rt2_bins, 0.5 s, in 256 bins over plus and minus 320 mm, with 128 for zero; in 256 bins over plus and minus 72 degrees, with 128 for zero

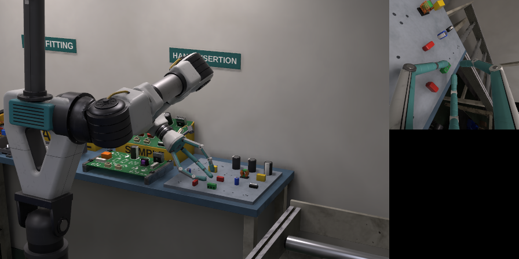R 546 -244 861, -14 -85 -51, -86 -15 49, 30, tips 0 -22 200, 19 11 200, -18 10 199. Base. Camera -1133 -1052 1604, 85 44 -30, 46 -89 0

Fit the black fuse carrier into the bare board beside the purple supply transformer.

0 139 107 130 167 113 113 211 128 128 128 128 128 128 128 128 128 128 128 128
